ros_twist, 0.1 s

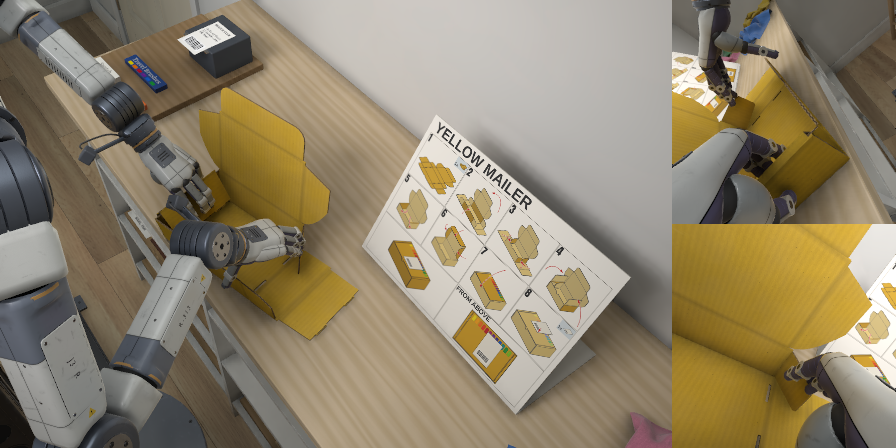R 404 -131 932, 7 14 -99, 99 7 8, 96, tips 12 -28 115, 21 105 125, -11 117 120, -13 104 122, -28 102 103. L 372 96 901, 19 -5 -98, -16 98 -8, 33, tips 15 -45 122, 28 -96 127, 3 -89 125, -13 -93 122, -18 -32 69. Base. Camera 73 -798 1907, 38 51 -77, 80 -60 0

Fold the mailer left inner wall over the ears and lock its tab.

right_twist: {linear: {x: -0.001, y: 0.002, z: -0.027}, angular: {x: 0.04, y: -0.37, z: 0.01}}
right_gripper: {position: 0.096}
right_thumb: {thumb_x: 0.000, thumb_y: 0.000, thumb_z: 0.000}
right_index: {index_x: 0.000, index_y: 0.000, index_z: 0.000}
right_middle: {middle_x: 0.000, middle_y: 0.000, middle_z: 0.000}
right_ring: {ring_x: 0.000, ring_y: 0.000, ring_z: 0.000}
right_little: {little_x: 0.000, little_y: 0.000, little_z: 0.000}
left_twist: {linear: {x: 0.000, y: 0.000, z: 0.000}, angular: {x: 0.00, y: 0.00, z: 0.00}}
left_gripper: {position: 0.018}
left_thumb: {thumb_x: 0.000, thumb_y: 0.000, thumb_z: 0.000}
left_index: {index_x: 0.000, index_y: 0.000, index_z: 0.000}
left_middle: {middle_x: 0.003, middle_y: -0.011, middle_z: 0.000}
left_ring: {ring_x: 0.000, ring_y: 0.000, ring_z: 0.000}
left_little: {little_x: 0.000, little_y: 0.000, little_z: 0.000}
cmd_vel: {linear: {x: 0.000, y: 0.000}, angular: {z: 0.00}}
